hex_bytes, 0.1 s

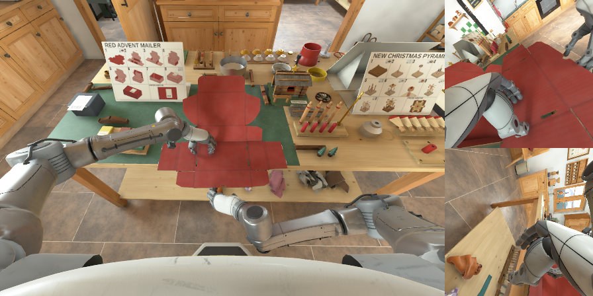R 8 699 257, 8 74 67, -99 0 11, 60, tips 12 13 134, 24 89 136, 6 89 135, -9 88 131. L -89 651 447, 0 100 0, -99 0 -16, 51, tips 13 -16 134, 25 -83 135, 6 -82 135, -11 -84 131. Base. Head 0 54. Camera 1429, 0 81 58, 100 0 0

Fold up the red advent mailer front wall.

8008008008008008006C38008008008008008008008008007F1800813800800800800800800A88800800800800800800800800800800800800800800800800800
